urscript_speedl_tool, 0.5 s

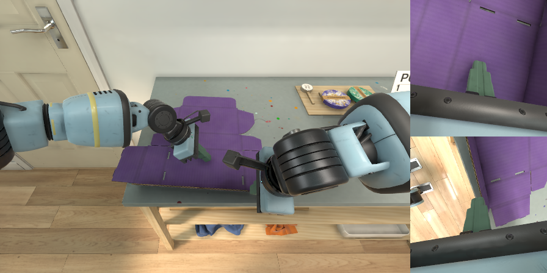R 112 419 199, -9 96 28, 9 -27 96, 0. L 4 509 348, 55 83 0, 0 0 -100, 0. Base. Head 0 50. Camera 527, 0 76 65, 100 0 0

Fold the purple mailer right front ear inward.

speedl(in_tool([-0.063, -0.051, -0.013, 0.22, 0.16, 0.03]), a=5) # right
rq_move(255) # right
speedl(in_tool([0.000, 0.000, 0.000, 0.00, 0.00, 0.00]), a=5) # left
rq_move(255) # left
set_base([0.000, 0.000, 0.000])
set_head([0.00, 0.00])
